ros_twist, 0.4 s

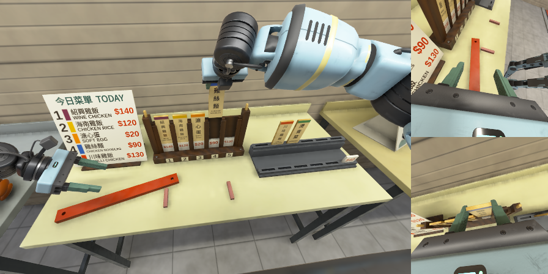R 641 -101 1135, 69 1 -72, 0 -100 -1, 51. L 468 284 941, 9 -79 -61, -99 -11 0, 69. Base. Head -7 44. Camera 173 -9 1363, 71 -8 -69, -11 -99 0

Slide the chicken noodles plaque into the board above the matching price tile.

right_twist: {linear: {x: 0.003, y: 0.000, z: -0.020}, angular: {x: 0.00, y: 0.00, z: 0.00}}
right_gripper: {position: 0.040}
left_twist: {linear: {x: 0.000, y: 0.000, z: 0.000}, angular: {x: 0.00, y: 0.00, z: 0.00}}
left_gripper: {position: 0.069}
cmd_vel: {linear: {x: 0.000, y: 0.000}, angular: {z: 0.000}}
head: {pan: 0.00, tilt: 0.00}
